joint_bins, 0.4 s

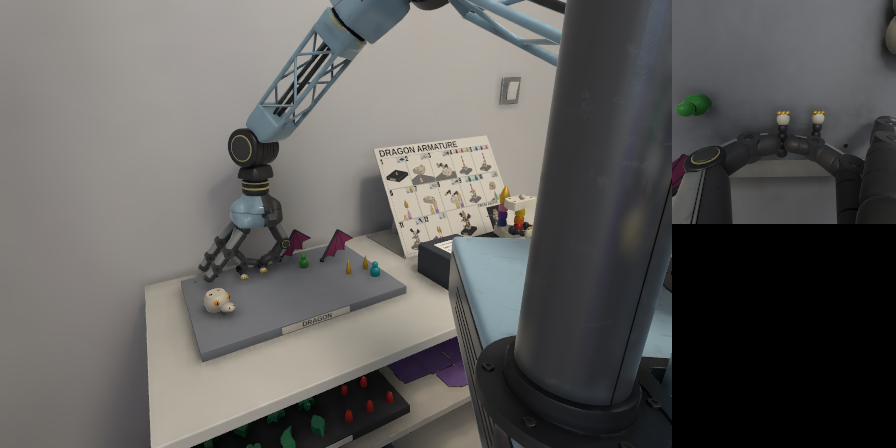R joints -34 57 29 85 -30 44 -55, 514 623 31, -4 6 -100, -61 79 7, 3, tips 0 -16 158, 30 118 163, 0 10 160, -30 119 161. Torso joints 516. Camera -233 291 409, 93 17 -34, 17 -98 -4

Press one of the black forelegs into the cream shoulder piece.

129 123 130 129 130 132 127 0 128 130 127 128 124 131 128 125 126 128 120 133 128
